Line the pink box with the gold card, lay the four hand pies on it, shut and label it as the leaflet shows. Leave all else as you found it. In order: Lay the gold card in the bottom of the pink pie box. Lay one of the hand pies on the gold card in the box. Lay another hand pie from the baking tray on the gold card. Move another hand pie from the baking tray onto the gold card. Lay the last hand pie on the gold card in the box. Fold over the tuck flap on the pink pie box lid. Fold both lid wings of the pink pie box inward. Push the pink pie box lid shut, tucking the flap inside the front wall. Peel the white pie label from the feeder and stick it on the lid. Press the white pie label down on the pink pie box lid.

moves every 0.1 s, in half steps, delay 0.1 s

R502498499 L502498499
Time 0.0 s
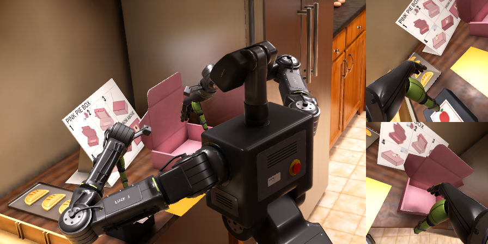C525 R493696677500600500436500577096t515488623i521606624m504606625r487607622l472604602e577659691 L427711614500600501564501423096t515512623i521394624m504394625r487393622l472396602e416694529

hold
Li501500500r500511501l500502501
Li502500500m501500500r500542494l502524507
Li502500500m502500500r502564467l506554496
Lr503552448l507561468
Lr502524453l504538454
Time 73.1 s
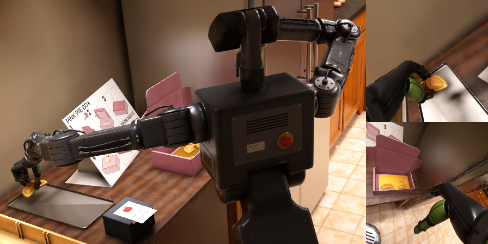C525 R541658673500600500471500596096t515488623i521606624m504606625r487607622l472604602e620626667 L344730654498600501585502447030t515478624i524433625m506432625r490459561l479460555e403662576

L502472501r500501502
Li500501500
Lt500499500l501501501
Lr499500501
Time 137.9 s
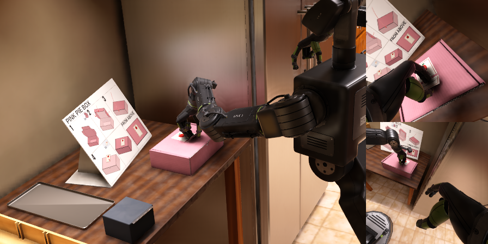C525 R603668721491596474419508559076t515501624i524592626m507592625r490540566l478539559e698637698 L491723711517598490583480447018t515472623i523439623m506439623r490461562l479460556e511676626

L507500489t500519501i500479502m500479502r500500502l500500502
L506500491t500523501i501474502m500479502
L506500491t500525500i501472501m500478501r500499503
L504504491t500509500i501476500m500484501r500500502l500500501
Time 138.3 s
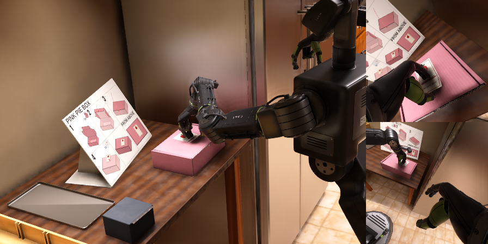C525 R603668721491596474419508559076t515501624i524592626m507592625r490540566l478539559e698637698 L493722710516598490583481447050t515489624i523425624m506423624r490461564l478460558e510677624

L500508494t500497500i501481499m500488500r500500502l500500501
Lt500492500i501485499
Li502488500m500495501
Li502491500m501498501l501501501
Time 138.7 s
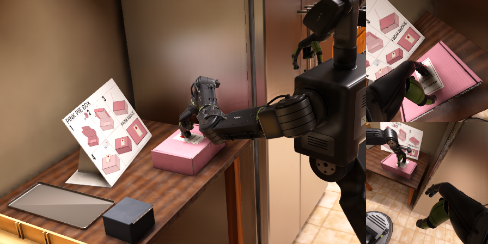C525 R603668721491596474419508559076t515501624i524592626m507592625r490540566l478539559e698637698 L494721710516598491583481447063t515490624i523412624m506412624r490460566l478460559e510678624

Li502493500m501500501
Lt500494500i501502501m500503501
L497502497t500488500i500512501m500511501
L495492497500498500500i500513501m500512501
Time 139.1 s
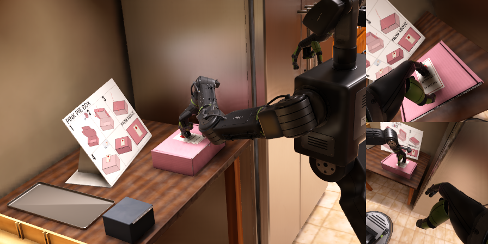C525 R603668721491596474419508559076t515501624i524592626m507592625r490540566l478539559e698637698 L493721710516598491583482447058t515486624i524413625m507413625r491460566l479461560e510678624

L489488503504500507500t500490500m500512500
L479488509509500515500t500492501i500513500m500513500e494492498
L474492512511500520500t500492500i500513499m500513499
L472496513513500520500t500500499i499504499m500502499
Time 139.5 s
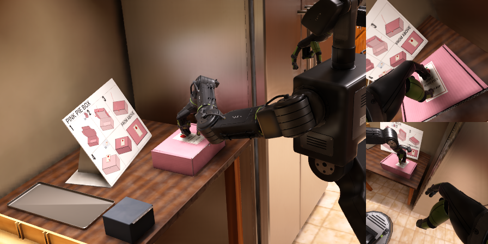C525 R603668721491596474419508559076t515501624i524592626m507592625r490540566l478539559e698637698 L490720712509599494584489447029t515474625i524429626m507430626r491460566l479461560e509677623

L476500512512502518500t501493498i499506499m500504499r500499498l500499498
L481502510509500513500t500499500i500501500m500501500r500499500l500499500
L491508504504500507500t501493499i500505499m500505499r500499499l500500499
L499516498t501491498i499505499m499506499r500500497l500500497
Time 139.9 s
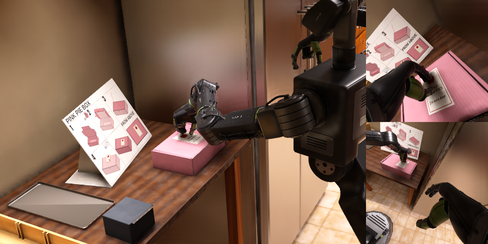C525 R603668721491596474419508559076t515501624i524592626m507592625r490540566l478539559e698637698 L485720715498600502584503446019t515469624i524436625m507435625r491460565l479460559e508677623

L501518496t500501501i500501501m500501501r499500501l500500501
L499516496t499501500i500499500m500500501r499500501l500500501
L501508498t499506502i501498501m500498501
Lt499505501i501496501r500500501l500500501
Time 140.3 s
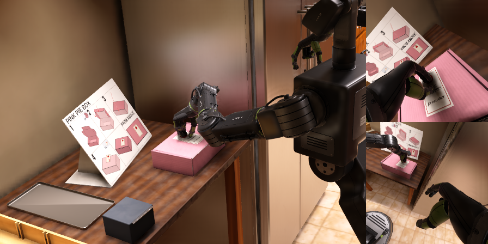C525 R603668721491596474419508559076t515501624i524592626m507592625r490540566l478539559e698637698 L484723715497600502584504446012t516465623i523439624m506438625r490460565l479461559e509679622

Lt499506502
L501510496
Lt499513502i501489502m501492501
Lt499528500i501475500m501477500
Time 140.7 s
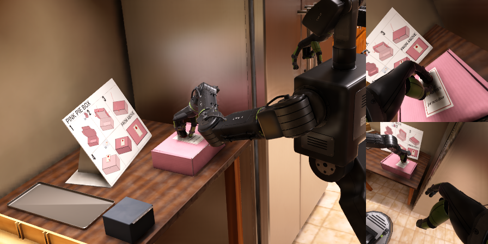C525 R603668721491596474419508559076t515501624i524592626m507592625r490540566l478539559e698637698 L484723715497600502584504446013t515466624i523438625m506437625r490460566l479461560e509679623

Lt500545498i502465500m500464499
Lt501549494i501456495m500463497
Lt501537492i499464493m499467495
Lt501512497i498483496m500481496
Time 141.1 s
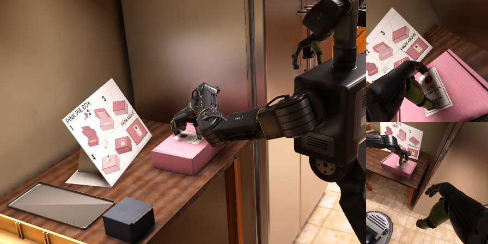C525 R603668721491596474419508559076t515501624i524592626m507592625r490540566l478539559e698637698 L485724715497600502584504446096t515513622i525397624m506401623r490460566l479461560e509679623

Lt500490503i499507502m500489498
Lt499483506i500515505m500499501
Lt499483504i500513504m500508503
Lt500486503i500510503m500510504
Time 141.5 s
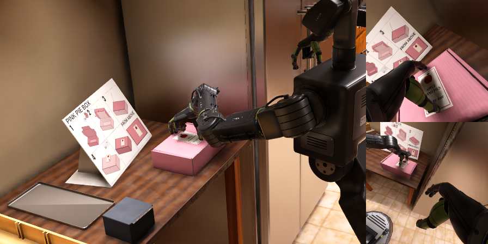C525 R603668721491596474419508559076t515501624i524592626m507592625r490540566l478539559e698637698 L484724715497600502584504446096t515513622i524396623m506387621r490460566l479461560e509679622

Lt500484503i500510503m500513504r500500497l500500498
Lt501480503i500512502m500514503l501500497
L501506496r500500497
Lr500500497l501499497
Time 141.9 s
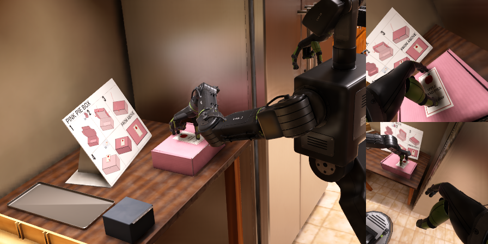C525 R603668721491596474419508559076t515501624i524592626m507592625r490540566l478539559e698637698 L484723715497600502584504446081t515499625i524407626m506399625r490460564l479461557e509679623

Lt501491500i500502500r500500497
Lt500497500i500499500m500503500l500500498
Lt501500500i500497500m500502500r500500497l500500498
Lt500502500i500496500m500501500l500500498
Lt500504499i500496499r500499498
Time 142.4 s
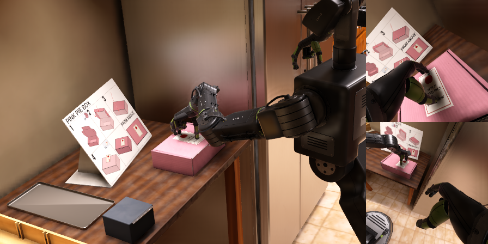C525 R603668721491596474419508559076t515501624i524592626m507592625r490540566l478539559e698637698 L485723715497600502584504446074t515495626i524409626m506403625r490460560l479460554e509679623

Lt500504499i500497499m500499500r500498500l500499500
Lt500505499i500497499r500499502l500500502
Lr500500503
Lt500507499i500498500r500500504l500501504
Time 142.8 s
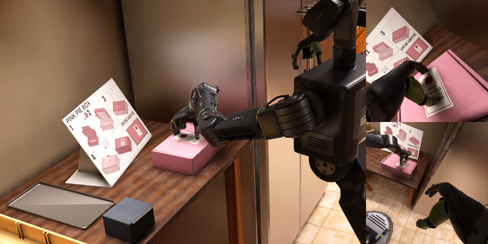C525 R603668721491596474419508559076t515501624i524592626m507592625r490540566l478539559e698637698 L484723715497600502584504446079t515498625i524405625m506403625r490459560l478460554e509679623

Lt501507499r500500504l500500503
Lt501507499i500499500l500500502
Lt500502500r500500502l500500502
Lt500499500m500499501
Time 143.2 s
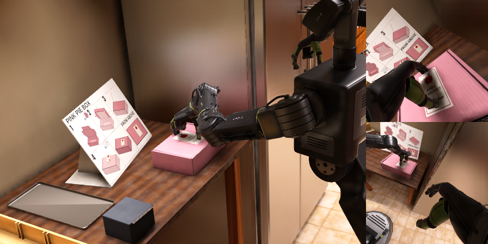C525 R603668721491596474419508559076t515501624i524592626m507592625r490540566l478539559e698637698 L485723715496600503584505446088t515506624i524403625m506403625r490459565l478460558e509679623

Lr500501501
Lr500501501l501501501
L499504496
L499488496t500499501
L501468490
L502442469
L504428443
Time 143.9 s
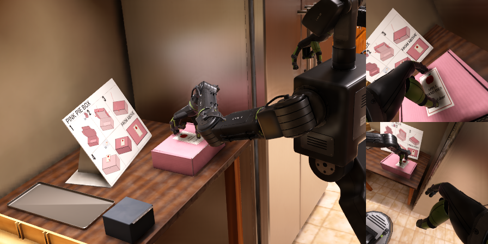C525 R603668721491596474419508559076t515501624i524592626m507592625r490540566l478539559e698637698 L484722715497600502584504446086t515504624i524403625m506402625r490460566l479461560e508678622

L506424423m500501500e449490443
L508426413e450488437
L506430413e457488441
L506438421e466490448
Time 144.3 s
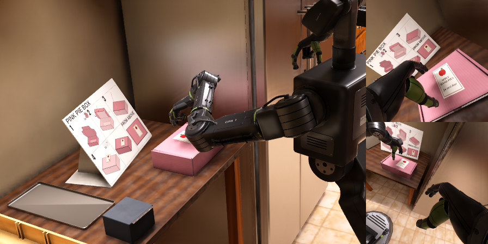C525 R603668721491596474419508559076t515501624i524592626m507592625r490540566l478539559e698637698 L486708703497600502584504446086t515503625i524403625m506402626r490460566l479461560e498677610

L505454439e477490463
L505466458
L504482478
L500492492500500500500
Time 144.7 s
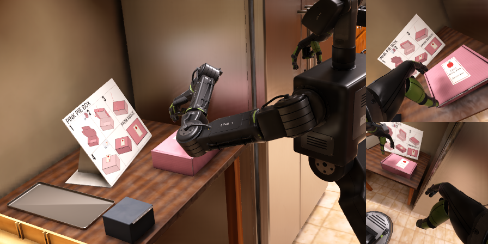C525 R603668721491596474419508559076t515501624i524592626m507592625r490540566l478539559e698636698 L487696687497600502584504446085t515503625i524403625m506403626r490460566l479461560e492675601

hold
hold
hold
hold
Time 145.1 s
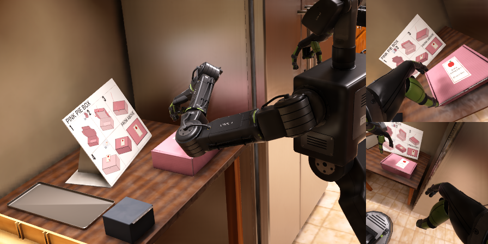C525 R603668721491596474419508559076t515501624i524592626m507592625r490540566l478539559e698636698 L487695687497600502584504446085t515503625i524403625m506403626r490460566l479461560e492675601

hold
hold
hold
hold
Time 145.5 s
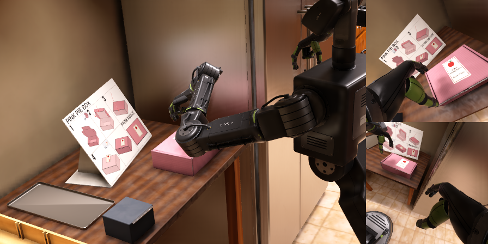C525 R603668721491596474419508559076t515501624i524592626m507592625r490540566l478539559e698636698 L487695687497600502584504446085t515503625i524403625m506403626r490460566l479461560e492675601

done
